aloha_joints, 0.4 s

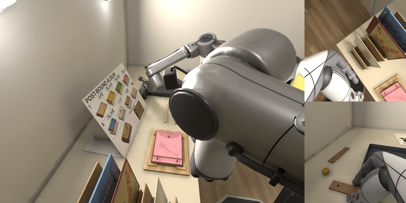R joints 80 62 -102 73 -131 60 -30, 763 -485 817, 56 2 -83, 5 -100 1, 10, tips 15 32 134, 16 69 135, 7 47 80, -11 43 72. L joints 103 92 -87 110 -58 85 -50, 477 251 1125, 2 -76 -65, 2 -64 76, 10, tips 15 -31 134, 17 -69 135, 7 -47 80, -11 -43 71. Torso joints 649. Base. Camera 539 546 1411, 11 -85 -52, -99 -14 4
[1.805, 1.605, -1.520, 1.919, -1.005, 1.480, -0.876, 0.10, 0.015, -0.031, 0.134, 0.017, -0.069, 0.135, 0.007, -0.047, 0.080, -0.011, -0.043, 0.071, 1.392, 1.086, -1.773, 1.270, -2.280, 1.045, -0.530, 0.10, 0.015, 0.032, 0.134, 0.016, 0.069, 0.135, 0.007, 0.047, 0.080, -0.011, 0.043, 0.072, 0.649, 0.000, 0.000, 0.000]

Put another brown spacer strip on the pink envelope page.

[1.806, 1.603, -1.520, 1.917, -1.005, 1.481, -0.875, 0.10, 0.015, -0.031, 0.134, 0.017, -0.070, 0.135, 0.007, -0.047, 0.081, -0.011, -0.043, 0.071, 1.388, 1.085, -1.773, 1.266, -2.280, 1.039, -0.530, 0.04, 0.016, 0.037, 0.134, 0.017, 0.066, 0.135, 0.007, 0.047, 0.081, -0.011, 0.043, 0.072, 0.648, 0.000, 0.000, 0.000]
